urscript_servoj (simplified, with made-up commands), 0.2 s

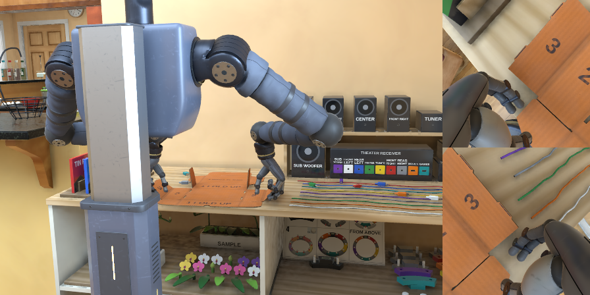R joints 32 49 -56 105 39 -86 119, 458 -248 43, -7 42 -90, 34 -84 -42, 33, tips 15 23 124, 24 71 125, 6 71 125, -10 40 66, -21 39 59. L joints 40 35 -72 108 37 -97 147, 427 125 44, 0 -43 -90, -20 -89 42, 34, tips 15 -22 124, 24 -71 125, 7 -71 125, -10 -40 66, -22 -39 59. Torso joints 732. Base. Camera -1089 -504 479, 95 25 -17, 25 -97 -3
right: servoj([0.5508, 0.8486, -0.9857, 1.8359, 0.6871, -1.5076, 2.0721])
right: rq_move(166)
right: set_thumb([0.015, 0.023, 0.124])
right: set_index([0.024, 0.071, 0.125])
right: set_middle([0.006, 0.071, 0.125])
right: set_ring([-0.010, 0.040, 0.066])
right: set_little([-0.021, 0.039, 0.059])
left: servoj([0.7012, 0.6067, -1.2634, 1.8862, 0.6503, -1.6860, 2.5571])
left: rq_move(166)
left: set_thumb([0.015, -0.022, 0.124])
left: set_index([0.024, -0.071, 0.125])
left: set_middle([0.007, -0.071, 0.125])
left: set_ring([-0.010, -0.040, 0.066])
left: set_little([-0.022, -0.039, 0.059])
set_torso([0.732])
set_base([0.000, 0.000, 0.0000])

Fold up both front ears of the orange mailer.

right: servoj([0.5432, 0.8220, -0.9954, 1.8166, 0.6650, -1.5040, 2.0885])
right: rq_move(167)
right: set_ring([-0.010, 0.040, 0.067])
left: servoj([0.6911, 0.6102, -1.2686, 1.8594, 0.6387, -1.6533, 2.5355])
left: rq_move(165)
left: set_middle([0.006, -0.070, 0.125])
left: set_ring([-0.010, -0.040, 0.067])
left: set_little([-0.020, -0.039, 0.059])
set_base([0.000, 0.000, -0.0001])
